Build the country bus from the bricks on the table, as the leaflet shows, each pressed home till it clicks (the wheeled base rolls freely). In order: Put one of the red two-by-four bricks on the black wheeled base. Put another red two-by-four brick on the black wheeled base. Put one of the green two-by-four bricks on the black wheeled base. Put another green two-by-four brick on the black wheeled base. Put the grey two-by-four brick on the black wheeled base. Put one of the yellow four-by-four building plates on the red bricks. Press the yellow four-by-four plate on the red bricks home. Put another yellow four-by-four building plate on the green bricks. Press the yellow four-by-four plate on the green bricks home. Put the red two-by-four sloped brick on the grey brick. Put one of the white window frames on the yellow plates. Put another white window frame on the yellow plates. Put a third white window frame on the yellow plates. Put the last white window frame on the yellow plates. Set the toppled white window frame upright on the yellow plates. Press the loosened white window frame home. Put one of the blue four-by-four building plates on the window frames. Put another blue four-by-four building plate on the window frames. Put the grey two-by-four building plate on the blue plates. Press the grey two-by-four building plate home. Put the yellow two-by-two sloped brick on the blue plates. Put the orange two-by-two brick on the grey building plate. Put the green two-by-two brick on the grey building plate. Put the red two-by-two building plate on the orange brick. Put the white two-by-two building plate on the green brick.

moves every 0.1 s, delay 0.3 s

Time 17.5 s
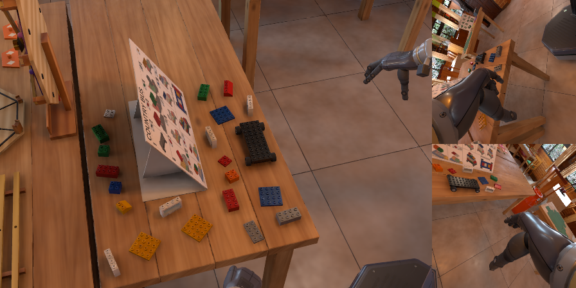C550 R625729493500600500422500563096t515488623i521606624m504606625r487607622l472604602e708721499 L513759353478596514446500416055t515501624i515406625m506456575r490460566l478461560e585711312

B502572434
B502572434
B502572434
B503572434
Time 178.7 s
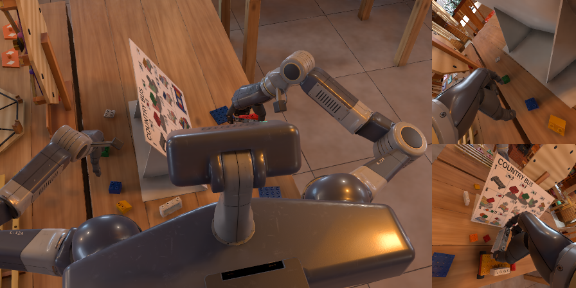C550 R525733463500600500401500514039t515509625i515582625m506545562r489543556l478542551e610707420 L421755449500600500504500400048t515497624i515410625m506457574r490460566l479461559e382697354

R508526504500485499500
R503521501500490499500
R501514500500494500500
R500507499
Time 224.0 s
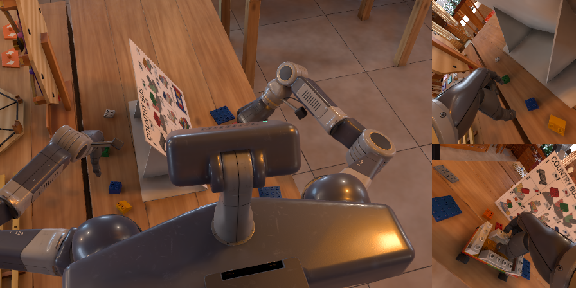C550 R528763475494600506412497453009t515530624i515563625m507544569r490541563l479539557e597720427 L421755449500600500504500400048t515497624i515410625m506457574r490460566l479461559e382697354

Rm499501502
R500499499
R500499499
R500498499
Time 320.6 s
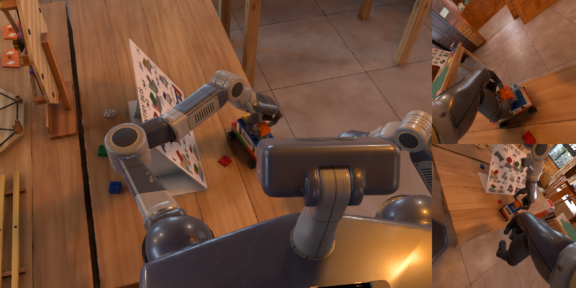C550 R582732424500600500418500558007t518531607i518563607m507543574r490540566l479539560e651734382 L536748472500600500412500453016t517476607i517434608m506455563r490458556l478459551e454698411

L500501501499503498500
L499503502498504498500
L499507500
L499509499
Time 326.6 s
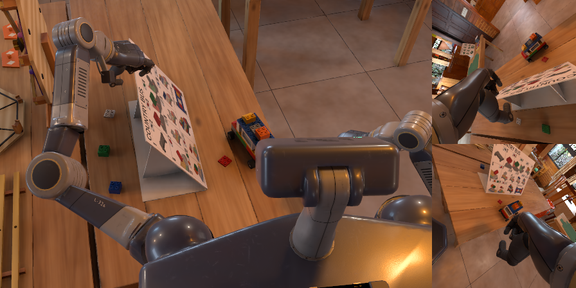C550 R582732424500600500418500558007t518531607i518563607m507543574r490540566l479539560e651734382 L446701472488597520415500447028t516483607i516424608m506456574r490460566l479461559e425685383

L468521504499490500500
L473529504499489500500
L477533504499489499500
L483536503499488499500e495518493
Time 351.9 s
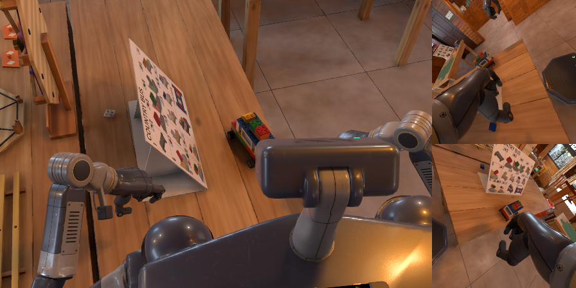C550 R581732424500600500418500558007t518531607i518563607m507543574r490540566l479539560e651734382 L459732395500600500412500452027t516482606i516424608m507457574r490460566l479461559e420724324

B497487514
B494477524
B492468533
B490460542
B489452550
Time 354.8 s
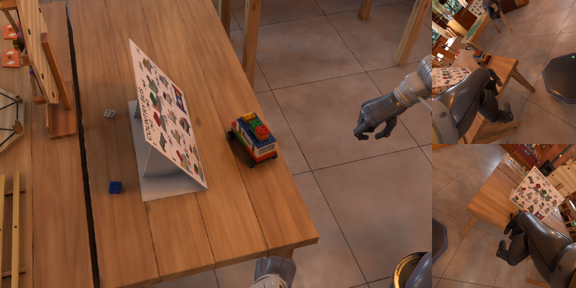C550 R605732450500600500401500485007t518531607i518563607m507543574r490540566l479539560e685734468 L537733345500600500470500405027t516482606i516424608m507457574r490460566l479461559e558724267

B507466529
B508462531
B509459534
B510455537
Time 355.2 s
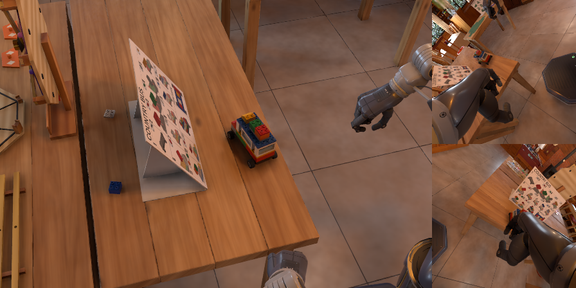C550 R605732458500600500402500479007t518531607i518563607m507543574r490540566l479539560e683734482 L543733348500600500476500403027t516482606i516424608m507457574r490460566l479461559e570724272

B510452540
B511449542
B512447544
B513444546
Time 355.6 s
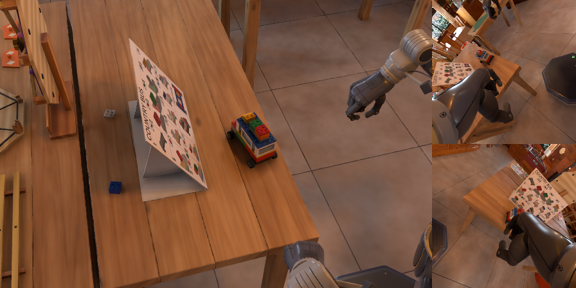C550 R602732470500600500405500469007t518531607i518563607m507543574r490540566l479539560e678734501 L553733354500600500487500401027t516482606i516424608m507457574r490460566l479461559e587724281

B513441549
B514439551
B515437552
B515435554
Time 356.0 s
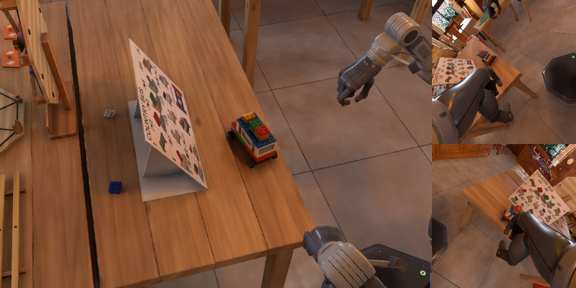C550 R598732485500600500410500456007t518531607i518563607m507543574r490540566l479539560e668734526 L564733364500600500500500400027t516482606i516424608m507457574r490460566l479461559e608724296

B515433556
B516432557
B517430558
B517429559
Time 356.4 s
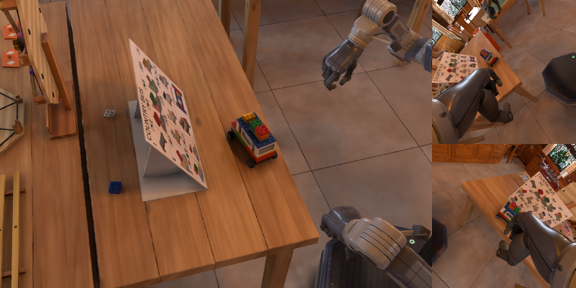C550 R589732502500600500418500442007t518531607i518563607m507543574r490540566l479539560e653734554 L576732377500600500516500401027t516482606i516424608m507457574r490460566l479461559e629724316

B517428560
B517428560
B517427560
B518427561
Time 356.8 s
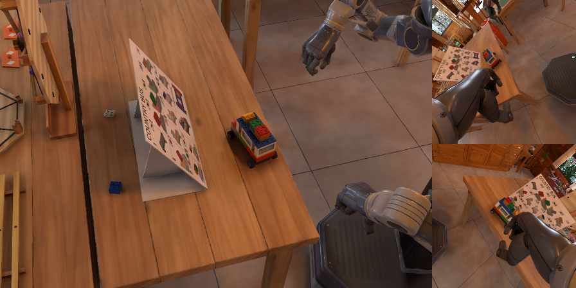C550 R577732518500600500430500429007t518531607i518563607m507543574r490540566l479539560e630734581 L586732393500600500533500406027t516482606i516424608m507457574r490460566l479461559e650724343

B518426562
B518426561
B517427560
B517428560
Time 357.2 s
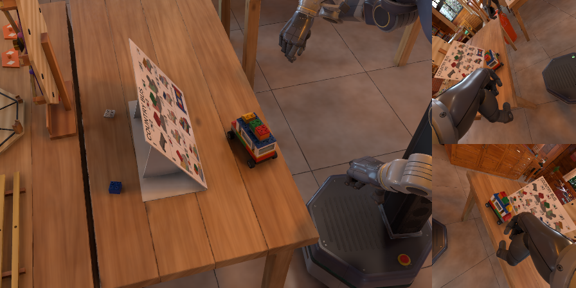C550 R562732534500600500444500417007t518531607i518563607m507543574r490540566l479539560e602734604 L593732412500600500550500413027t516482606i516424608m507457574r490460566l479461559e665724374

B517429560
B517429559
B516430558
B516432557
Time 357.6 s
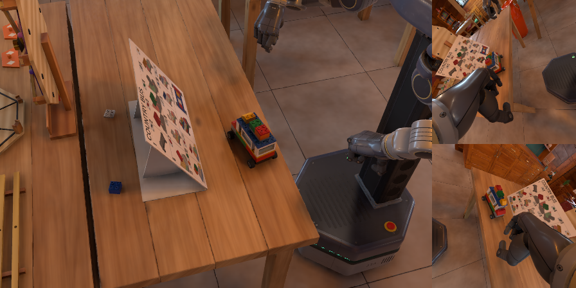C550 R544732546500600500460500408007t518531607i518563607m507543574r490540566l479539560e570734622 L597732432500600500565500424027t516482606i516424608m507457574r490460566l479461559e674724408

B516434555
B515435554
B514437552
B514439550
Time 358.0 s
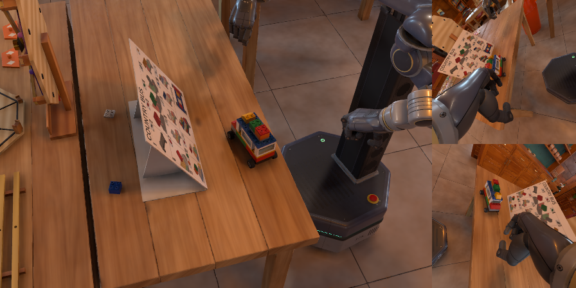C550 R524732554500600500477500403007t518531607i518563607m507543574r490540566l479539560e537734634 L597732451500600500578500437027t516482606i516424608m507457574r490460566l479461559e678724441

B513442548
B513444547
B512447544
B511450542
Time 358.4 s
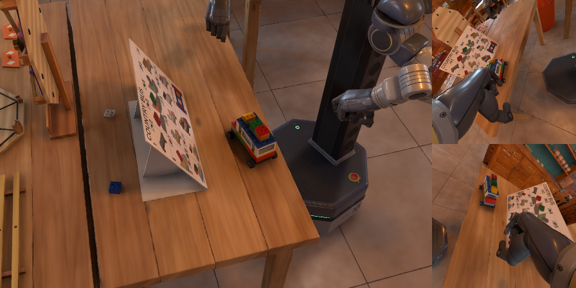C550 R506732558500600500493500400007t518531607i518563607m507543574r490540566l479539560e506734639 L594732468500600500587500450027t516482606i516424608m507457574r490460566l479461559e675724472

B510453539
B510455537
B509459534
B508463531
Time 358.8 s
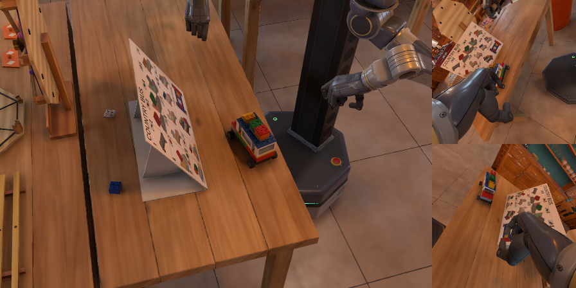C550 R488733559500600500508500400007t518531607i518563607m507543574r490540566l479539560e473734639 L589732484500600500593500464027t516482606i516424608m507457574r490460566l479461559e668724502

B507466528
B506469525
B505473522
B504477519
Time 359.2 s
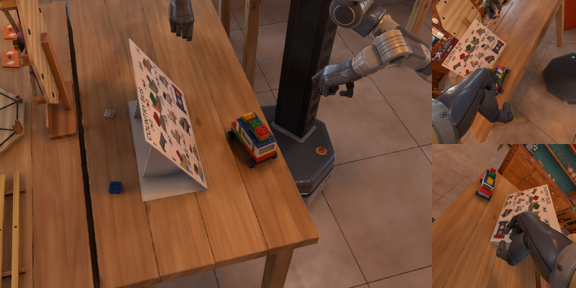C550 R478733558500600500517500401007t518531607i518563607m507543574r490540566l479539560e458734637 L585732493500600500596500472027t516482606i516424608m507457574r490460566l479461559e663724515

B504481516
B503485513
B502489509
B501493506
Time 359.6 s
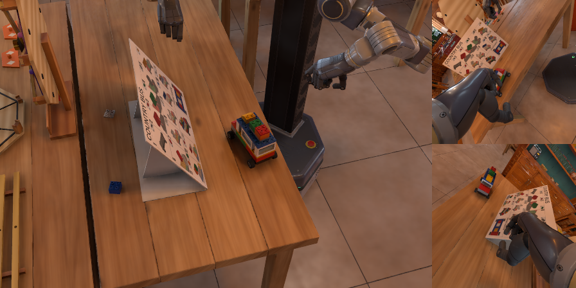C550 R470733557500600500524500403007t518531607i518563607m507543574r490540566l479539560e445734635 L581732499500600500598500479027t516482606i516424608m507457574r490460566l479461559e657724527

B501497503
hold
hold
hold
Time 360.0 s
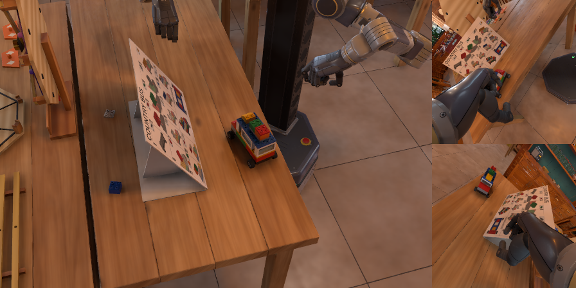C550 R466733557500600500527500404007t518531607i518563607m507543574r490540566l479539560e439734633 L579732502500600500598500482027t516482606i516424608m507457574r490460566l479461559e655724532

hold
R497490500500501499500t500497499i500503500
R493479498500502499500t499489500i499511500
R486469496500503498500t497488501i498513500e484467497
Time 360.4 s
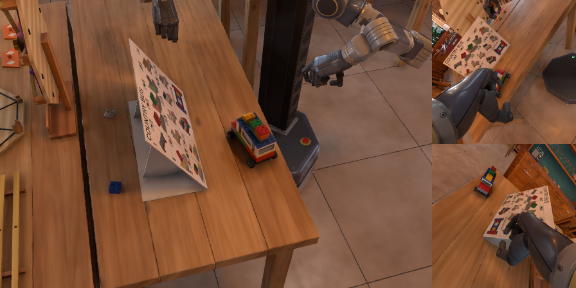C550 R466732556500600500527500404007t518531607i518563607m507543574r490540566l479539560e439734633 L580733502500600500598500482027t516482606i516424608m507457574r490460566l479461559e655724532

R479463495501504497500t498490502e483458502
R468463498501505496500t499495500e488465502
R459470500501505496500i500501500e493478501
R452486500501505496500e498492503
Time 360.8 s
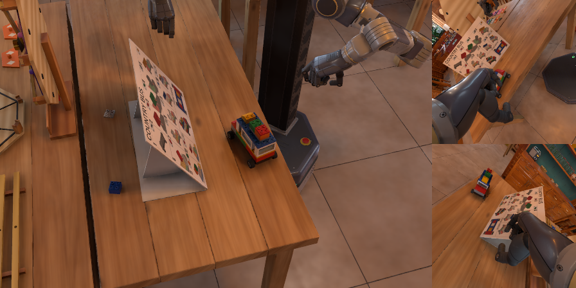C550 R463725555502600500524500403021t517522607i517573608m507543574r490540566l479539560e434726632 L580733502500600500598500482027t516482606i516424608m507457574r490460566l479461559e655724532

R448501498500505496500e501500503
R450516495500506496500
R455527491501506497500
R462534485501505497500
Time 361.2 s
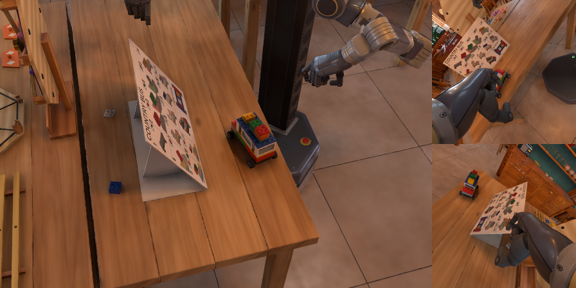C550 R446712554508600502517500401028t516517607i516577608m507543574r490540566l479539560e431716633 L580732502500600500598500482027t516482606i516424608m507457574r490460566l479461559e655724532

R468538480500505497500
R474541476500506497500e503515489
R479542473500506497500e504516486
R485543471500505497500e506520479
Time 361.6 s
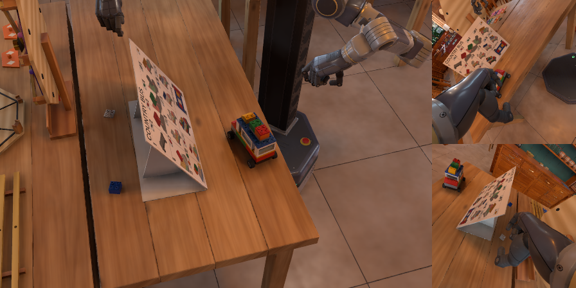C550 R426723550515599502509500400028t516517607i516577608m507543574r490540566l479539560e432720631 L580732502500600500598500482027t516482606i516424608m507457574r490460566l479461559e655724533

R489544469500505497500e507519478
R493544468499506497500e506516479
R496544469499506497500e507515481
R499546471499506497500e509516482
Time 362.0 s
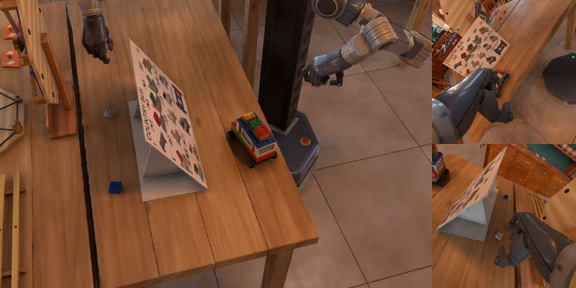C550 R417741539521598501501501400028t516517607i516577608m507543574r490540566l479539560e434727624 L580732502500600500598500482027t516482606i516424608m507457574r490460566l479461559e655724532

R501547474499505497500e510517483
R502545481499505497500e510516487
R502541488499504498500e510515492
R502531494499503499500
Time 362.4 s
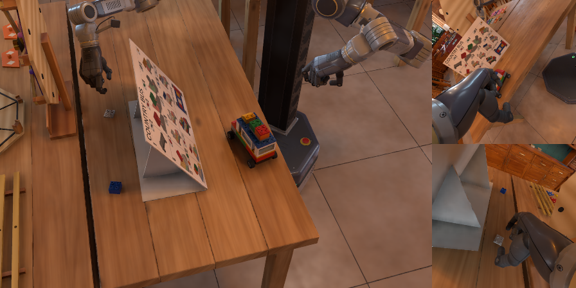C550 R414761525527596499493501400028t516517607i516577608m507543574r490540566l479539560e437734616 L580732502500600500598500482027t516482606i516424608m507457574r490460566l479461559e655724533

R502521498
R501510500
hold
hold
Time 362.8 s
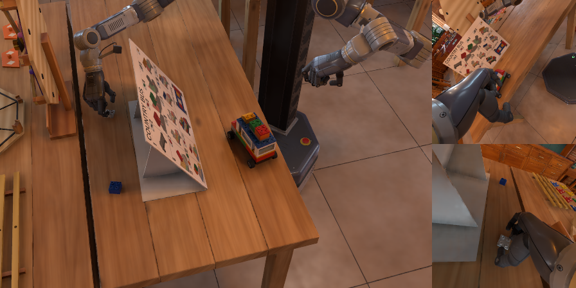C550 R414778519531595497487501401028t516517607i516577608m507543574r490540566l479539560e441740612 L580733502500600500598500482027t516482606i516424608m507457574r490460566l479461559e655724533

hold
R496499499
R492499499500499500500
R494499499
hold
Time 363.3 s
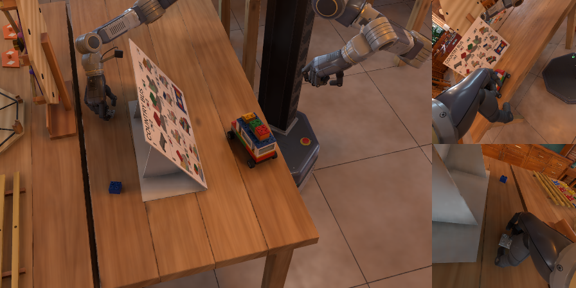C550 R415781519530595496487500401028t516517607i516577608m507543574r490540566l479539560e441741612 L580732502500600500598500482027t516482606i516424608m507457574r490460566l479461559e655724532

hold
hold
R500503502t502509499i501492500
R500507502499499500500t502513499i502488500
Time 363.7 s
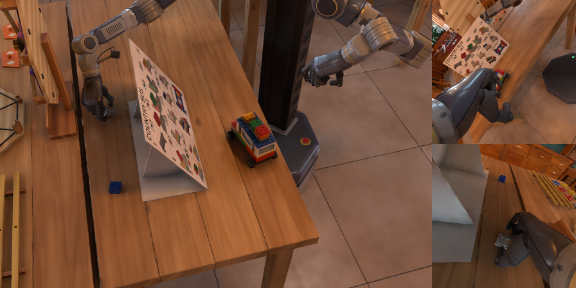C550 R412781518530595497488500401028t516517607i516577608m507543574r490540566l479539560e441740610 L580732502500600500598500482027t516482606i516424608m507457574r490460566l479461559e655724532

R501507501t501511500i501488500
R501504500500500500500i500495500
R500503501t500500501i500499500
Rt499495500i501496498m500500499r500500499l500500499
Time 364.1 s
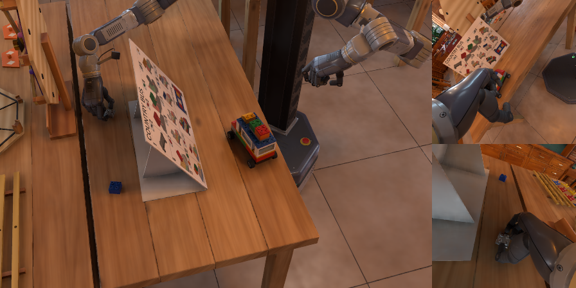C550 R412783518531595496488500401014t517527606i518567608m507543574r490540566l479539560e441740610 L580732502500600500598500482027t516482606i516424608m507457574r490460566l479461559e655724532

Ri501495498m500500498r500501498l500500498
Rt499500499i501491497m500500497r500500497l500500497
Rt499503500m500500497r500500497
Rt499505500m500500497r500500497l500501498
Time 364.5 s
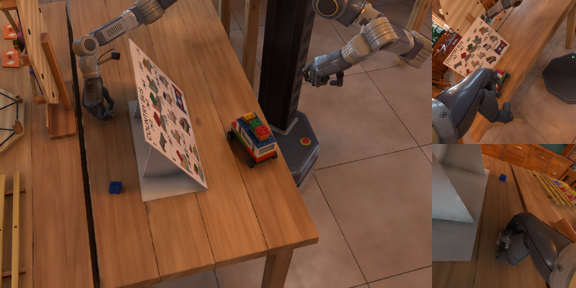C550 R412783518531595496488500401013t518527605i518566608m507543573r490540565l479539559e441740609 L580733502500600500598500482027t516482606i516424608m507457574r490460566l479461559e655724532

R501500502i501492497l500501498
R501496501i502490496m500501498r500501498
R500488501t499504498i502490495m500501498l501500499
R500478501t501507497i502490496l501500499
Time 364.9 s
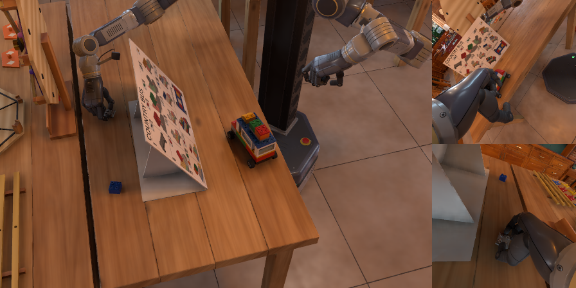C550 R412783518530595496488500401012t518527606i517565609m507543569r490540561l478540556e441740609 L580732502500600500598500482027t516482606i516424608m507457574r490460566l479461559e655724532

R501466501500502500500t501507498i501496499m500500498r499501499e492488504
R501459501500503500500t500500502i498506504m500500507r500499506l500499505e490485504
R501471501t500499503i498508504r500499506
hold
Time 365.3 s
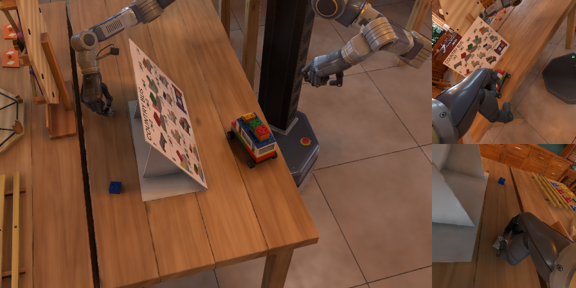C550 R412776518530595496488500401001t518533604i520553604m507544567r490541560l479540554e440739610 L580732502500600500598500482027t516482606i516424608m507457574r490460566l479461559e655724532

hold
R500503501500501499500t500499500i500502500
R500507502499503498500t499490500i499510500
R500512503499504497500t498487500i498515500
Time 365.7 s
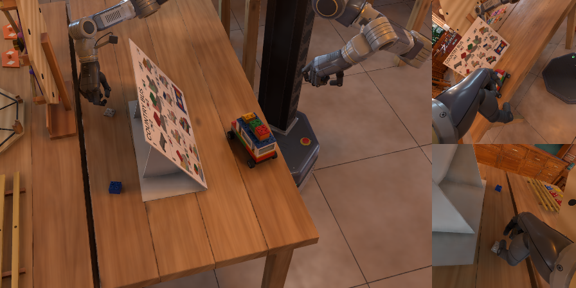C550 R413767518530595496485500401004t518533606i518560608m507544574r490540566l479539559e438735611 L580732502500600500598500482027t516482606i516424608m507457574r490460566l479461559e655724532

R500515503499504496500t497488501i498513500
R500517502499504496500t499493500
R500518502499504497500
R500517502499503497500
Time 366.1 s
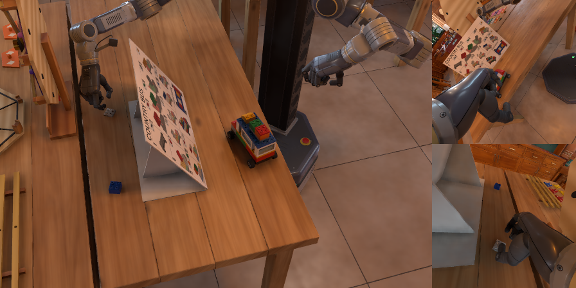C550 R413771519533594494481500402021t516522607i517572608m507544574r490540566l479539560e439737612 L580732502500600500598500482027t516482606i516424608m507457574r490460566l479461559e655724532

R500514502499503497500
R500510501500502498500
R500507501500501499500
hold
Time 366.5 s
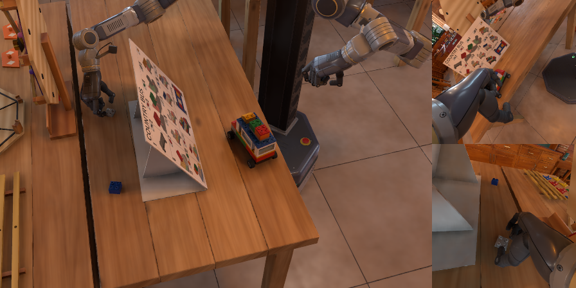C550 R412778519538592490476500403028t516518607i516577608m507544574r490540566l479539560e441741612 L580732502500600500598500482027t516482606i516424608m507457574r490460566l479461559e655724532

hold
hold
hold
R500504501500501500500t501504500i501496500
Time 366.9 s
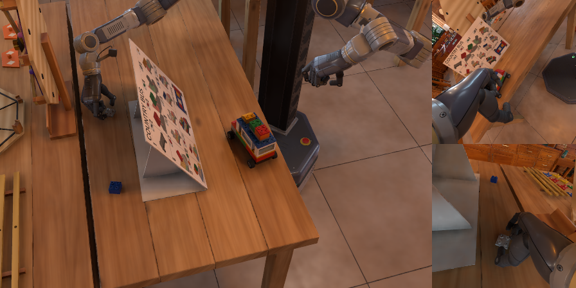C550 R412781519539591490474500403028t516518607i516577608m507544574r490540566l479539560e442743612 L580732502500600500598500482027t516482606i516424608m507457574r490460566l479461559e655724532

R501508501t502512500i502488500
R501508501500501500500i501488500
R501505501i501489500
Rt499500500i500499499
Rt499499498i501494497m500499498r500500499l500500499
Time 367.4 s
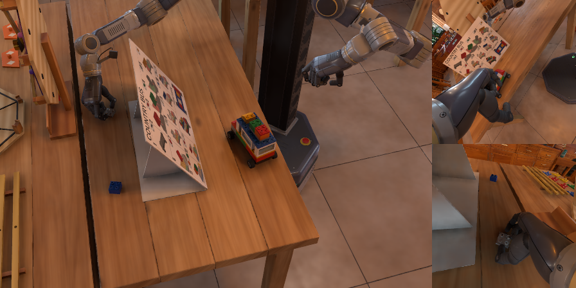C550 R412783519539591489473500404017t517525607i517569608m507544574r490540566l479539560e443743612 L580732502500600500598500482027t516482606i516424608m507457574r490460566l479461559e655724532

Rt500505496i502490494m500500497r500500497l501500497
Rt500510496i502487494m500500497
Rm500500497r500500497l501501497
R500501501t501513495i503485494m500500497r500500497l500500498
